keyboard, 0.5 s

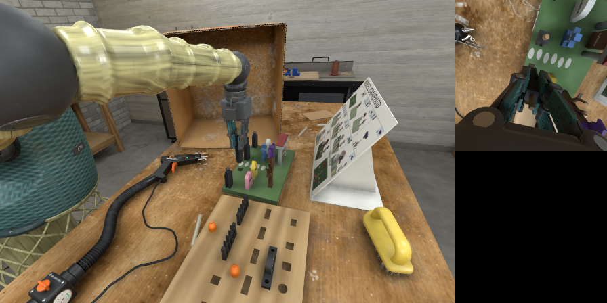R 8 342 636, -1 100 0, 91 1 -42, 15. Base. Camera 479, -4 51 86, 100 8 0

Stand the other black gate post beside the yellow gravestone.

> d1 f21 x7
